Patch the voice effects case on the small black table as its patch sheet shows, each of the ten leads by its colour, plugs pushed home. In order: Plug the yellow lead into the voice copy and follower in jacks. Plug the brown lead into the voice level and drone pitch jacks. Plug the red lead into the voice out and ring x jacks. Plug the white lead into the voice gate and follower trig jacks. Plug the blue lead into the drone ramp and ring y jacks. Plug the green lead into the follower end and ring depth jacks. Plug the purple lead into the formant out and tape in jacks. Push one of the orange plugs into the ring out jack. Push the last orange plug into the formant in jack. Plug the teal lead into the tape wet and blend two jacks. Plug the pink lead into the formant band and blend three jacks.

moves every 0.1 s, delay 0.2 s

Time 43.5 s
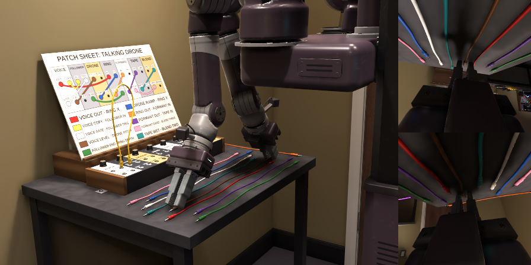C514 R553601583538578550420501560014e519487556 L482600491463579450580500441014e506486516

hold
R501503499499501501500
hold
hold
R500503499499500500486 L500500500500501500486
hold
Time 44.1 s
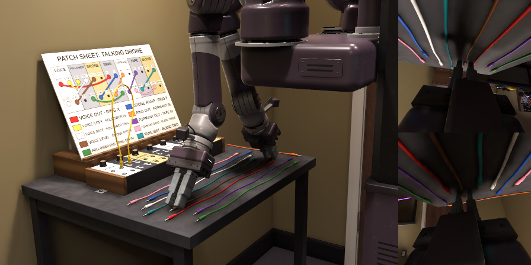C514 R553601582538578550420500560014e519487556 L482600491463579450580500441014e506486516

R500502500
hold
hold
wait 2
R500500500499500502500 L501498499502499500500
R500497500497500504500 L500495499504499499500
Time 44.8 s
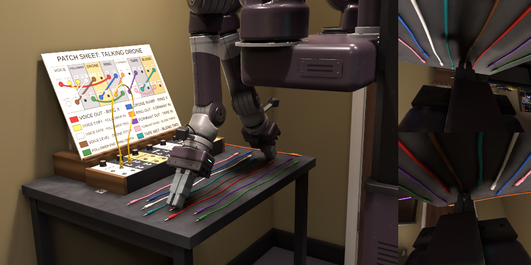C514 R553601582538578549420501560006e519487556 L482600491463579451580500440006e506486516

R498491500495500506500 L499490499507500498500
R497486499492500508500 L498486499509500496500
R494483498489500508500 L497484499511500494500
R492482498486499507500 L495483499512499492500
R489482498484499505500 L492483499511500490500
